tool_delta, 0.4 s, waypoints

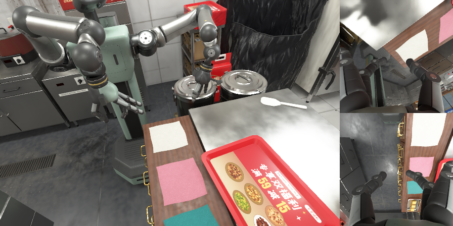R -253 438 480, 0 100 0, 97 0 25, 44, tips 0 -32 145, 23 101 130, 0 30 147, -23 101 130. L 70 590 750, -35 92 -20, -38 -33 -86, 44, tips 0 32 145, 23 -101 131, 0 -30 147, -23 -101 131. Camera 729, -7 67 73, 99 11 0

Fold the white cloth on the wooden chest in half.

R499500500500500500501t500500500i500501499m500500500r500501499 L443590623515488453501t500500500i500498499m500500500r500498499
